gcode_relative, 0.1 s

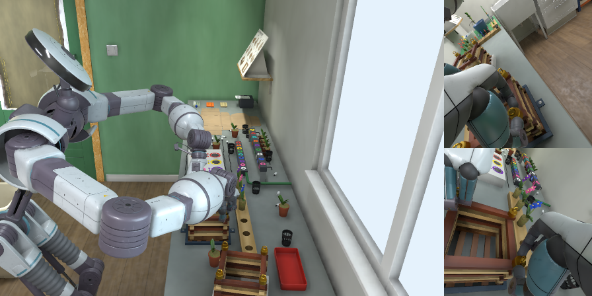R 701 -69 117, 0 -1 -100, 43 90 -1, 7, tips 24 38 132, 26 76 135, 9 56 79. L 569 62 116, 1 1 -100, 3 100 1, 7, tips 24 -39 133, 26 -77 135, 9 -55 79. Base. Camera 602 -1278 976, 5 91 -42, 100 -4 3

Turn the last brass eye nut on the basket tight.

T1 G91 G1 X-0.6 Y0.0 Z-0.1 A0.0 B0.1 C-6.7 S0.0
T2 G91 G1 X0.0 Y-0.9 Z0.0 A0.0 B0.0 C-9.2 S0.0
T2 M100 (index) 0.0 -1.1 0.2
